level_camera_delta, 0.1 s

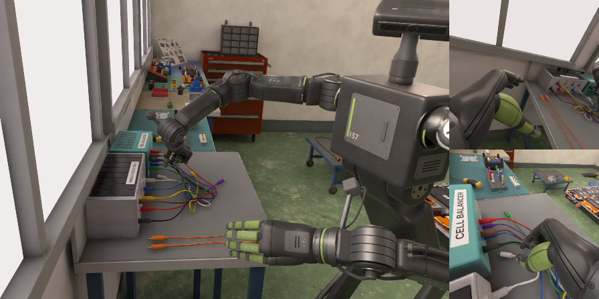R -163 522 1193, -37 89 26, 57 0 82, 4, tips 15 33 124, 16 60 125, 6 44 74, -10 40 66, -21 39 59. L 91 412 620, -34 53 77, 94 23 26, 96, tips 15 12 123, 21 -106 124, 4 -106 125, -13 -107 122, -28 -104 102. Base. Camera 602, 2 36 93, 100 -6 0

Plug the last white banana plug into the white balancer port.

R495520493500489500501t500500500i500500500m500500499r500500500l500500500 L500500500500500500500 B500500500
